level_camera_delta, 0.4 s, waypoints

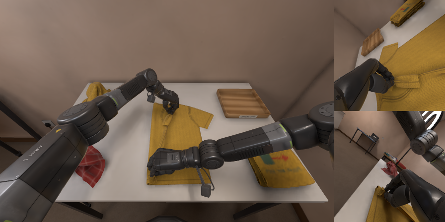R -51 534 197, -50 87 0, -87 -50 0, 0, tips 16 35 123, 22 49 125, 3 46 125, -12 47 122, -28 49 110. L 19 528 502, 0 100 1, -100 0 -7, 0, tips 15 -40 124, 21 -53 126, 5 -51 125, -12 -47 122, -27 -49 109. Base. Head 0 42. Camera 1346, 0 72 69, 100 0 0

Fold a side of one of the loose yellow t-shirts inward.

R486490500500500495500t505537480i497478488m502490493r500500500l500501500 L462469501t505462477i498526487m500511493r500499500l500500500 B499500500 E499500
